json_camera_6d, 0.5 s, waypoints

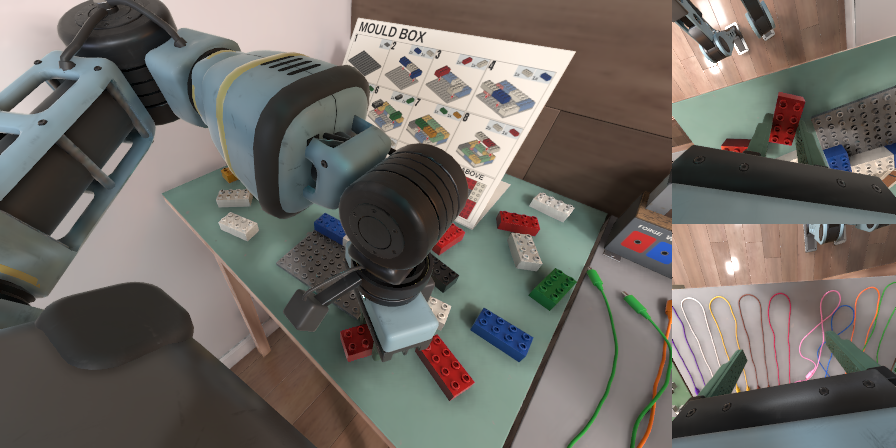R 464 236 69, 1 72 69, -82 -39 42, 110. L 48 136 350, 0 72 69, -28 -67 69, 31. Base. Head 35 44. Camera 373, 0 -72 -69
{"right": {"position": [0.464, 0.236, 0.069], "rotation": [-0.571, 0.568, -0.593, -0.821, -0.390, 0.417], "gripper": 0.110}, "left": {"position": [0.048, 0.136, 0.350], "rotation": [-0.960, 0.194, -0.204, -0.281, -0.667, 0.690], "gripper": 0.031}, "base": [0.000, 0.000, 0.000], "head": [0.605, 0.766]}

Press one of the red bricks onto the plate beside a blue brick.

{"right": {"position": [0.464, 0.236, 0.068], "rotation": [-0.570, 0.571, -0.590, -0.821, -0.394, 0.413], "gripper": 0.110}, "left": {"position": [0.017, 0.070, 0.363], "rotation": [-0.877, 0.332, -0.347, -0.480, -0.610, 0.631], "gripper": 0.000}, "base": [0.000, 0.000, 0.000], "head": [0.605, 0.766]}
